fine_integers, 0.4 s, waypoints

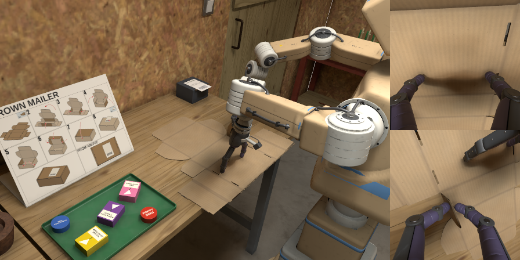R 489 -96 872, 0 27 -96, 35 90 25, 7, tips 0 -17 146, 0 7 147. L 411 40 817, 9 0 -100, -1 100 0, 109, tips 0 63 146, 0 -63 146. Base. Camera -100 960 1603, 51 -67 -54, -76 -64 8
48878,-9621,87195,-5438,-30191,-4135,747,0,-1706,14612,0,701,14681,41136,4045,81734,-207,30546,59,10917,0,6251,14639,0,-6326,14592,0,0,0

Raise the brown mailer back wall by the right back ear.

48896,-9036,87142,-5728,-30209,-3684,0,0,829,13407,0,-2443,12550,41027,4174,80855,-126,30419,75,10681,0,6092,14650,0,-6067,14708,-57,-1,2
